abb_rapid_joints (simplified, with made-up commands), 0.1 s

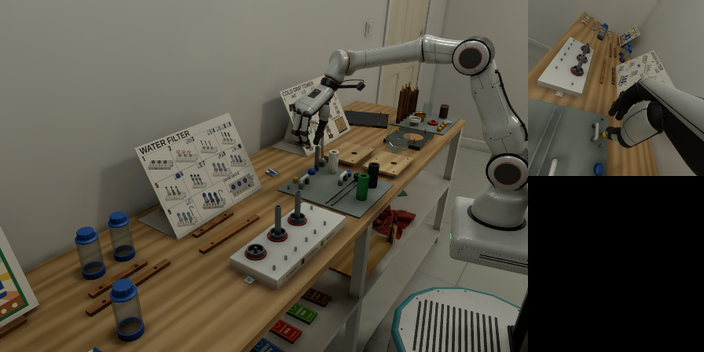R joints 11 21 83 18 75 -102, 687 15 967, 2 1 -100, 56 83 2, 26, tips 21 43 177, 34 90 178, 9 90 178, -14 57 94, -30 55 85. Torso joints 386. Base. Camera 296 1364 1517, 35 -83 -44, -92 -39 0
MoveAbsJ [11.0,21.4,83.2,18.1,74.9,-102.2], v10, fine, tool0;
g_MoveTo 25.5;
Set_thumb [21.1,43.3,177.1];
Set_index [33.6,89.7,178.4];
Set_middle [9.4,90.4,177.7];
Set_ring [-13.9,57.1,93.6];
Set_little [-30.1,55.4,84.6];
Set_torso [386.0];
Set_base [0.0,0.0,0.0];

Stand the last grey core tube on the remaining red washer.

MoveAbsJ [16.8,26.0,76.2,13.8,83.7,-110.0], v400, fine, tool0;
g_MoveTo 25.3;
Set_thumb [21.3,43.3,177.1];
Set_ring [-14.0,57.6,93.5];
Set_little [-30.2,55.7,83.9];
